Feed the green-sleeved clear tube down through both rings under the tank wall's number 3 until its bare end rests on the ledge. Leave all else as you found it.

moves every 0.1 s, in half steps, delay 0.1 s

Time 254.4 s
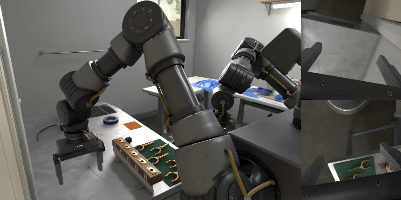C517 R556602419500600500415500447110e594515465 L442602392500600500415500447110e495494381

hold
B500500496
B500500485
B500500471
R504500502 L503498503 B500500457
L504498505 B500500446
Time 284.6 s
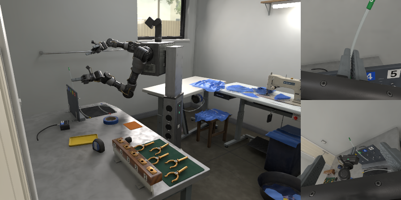C517 R360536758459514410429557541110e455532824 L346586659416503446450534580004e454622711

L511554485512500511500
L511552488512500511500
L508544491511500509500
L505532493508500506500
L505524496505500503500
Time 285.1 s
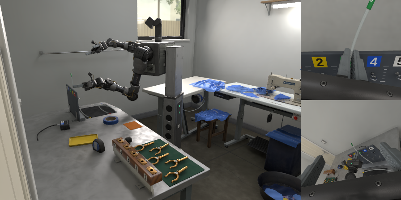C517 R360536758459514410429557541110e455532824 L349599656416500446448521583004e463626706

L503516497504500502500
L502512499
L502506499503500500500
hold
L500504500
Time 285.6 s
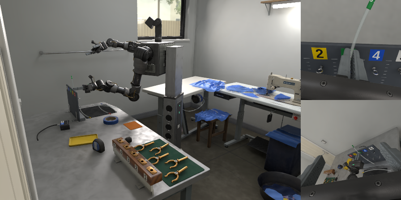C517 R360536758459514410429557541110e455532824 L349601656416501446447519583004e464627706

hold
hold
L500500500500500500500 B500500500
hold
hold
hold
L500500500
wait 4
L500500500500500500516
hold
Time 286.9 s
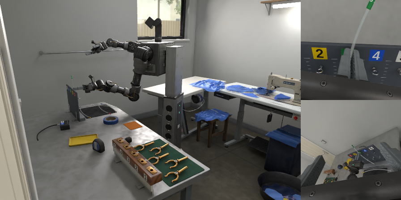C517 R360536758459514410429557541110e455532824 L349601656416500446447519583004e464627706

hold
hold
hold
hold
Le501502492
Le501506476
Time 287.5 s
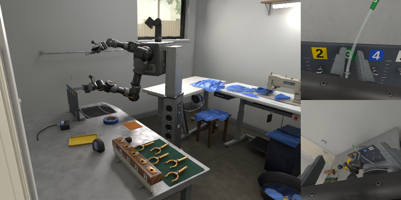C517 R360536758459514410429557541110e455532824 L349601656416501446447519583020e464627705

Le500508463
L508502504500500500510e506508469
L520502512e519506492
L527504517e524504498
L517500511e513504484
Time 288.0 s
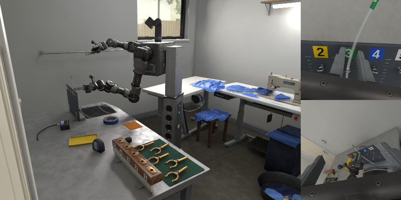C517 R360536758459514410429557541110e455532824 L352601657416501446447518583030e467628700

Le502506465
L509500505500500500509e504506468
L534502521e529504497
L556500536502500499507e552502525
L562498540e555500535
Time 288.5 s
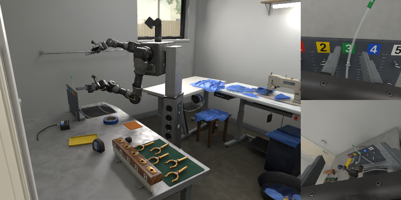C517 R359536758459514410429558541110e455532824 L357602661416501447448518583046e473630698

L551496533500500500504e546500524
L538500523e534502503
L524502516e519502489
L514502507e509502489
Le502500496
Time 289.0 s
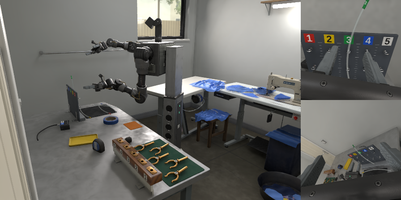C517 R360536758459514410429557541110e455532824 L368602667415501447448518583050e481630699

hold
hold
hold
hold
hold
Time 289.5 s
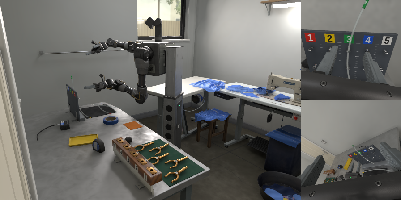C517 R360536758459514410429557541110e455532824 L368602668416501446448518583050e481630699

hold
hold
hold
hold
hold
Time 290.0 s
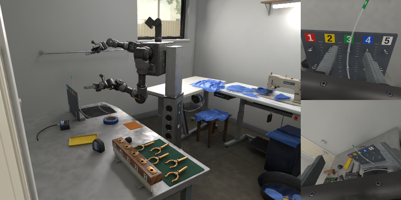C517 R360536758459514410429557541110e455532824 L368602668416501446448518583050e481630699

hold
hold
hold
hold
hold
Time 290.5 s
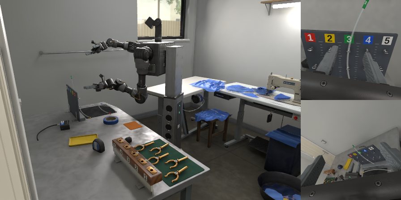C517 R360536758459514410429557541110e455532824 L368602668416501446448518583050e481630699

done
